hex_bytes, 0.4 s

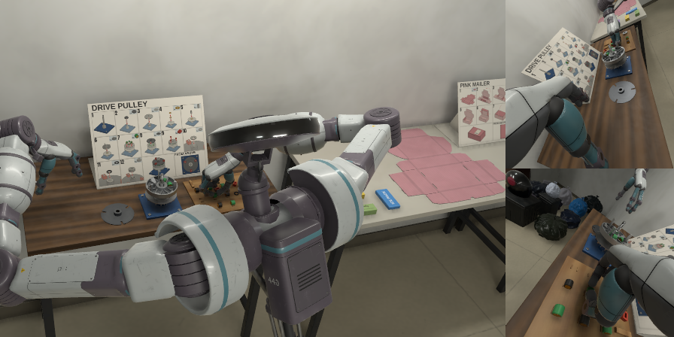R 37 1301 1599, -2 100 -1, -95 -2 -31, 0, tips 24 43 133, 27 72 136, 9 54 88. L -460 1174 1435, 0 100 0, -61 0 -79, 119, tips 22 14 152, 30 -129 154, 5 -130 155. Camera 1326, 8 59 81, 99 -13 0

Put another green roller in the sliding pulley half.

7F090C5B18047CE736FFF8008008008017F47FC8008017D080080080080080080000E800800800800800800800800800
